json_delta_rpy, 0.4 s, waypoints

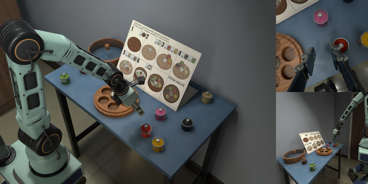R 430 -74 124, 40 -8 -91, -22 -98 -1, 36. Base. Camera -178 -636 1053, 52 48 -71, 68 -74 0

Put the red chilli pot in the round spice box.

{"arm": {"position": {"x": -19.7, "y": -49.3, "z": -16.7}, "rotation": {"roll": -0.4, "pitch": 0.4, "yaw": -4.1}}}
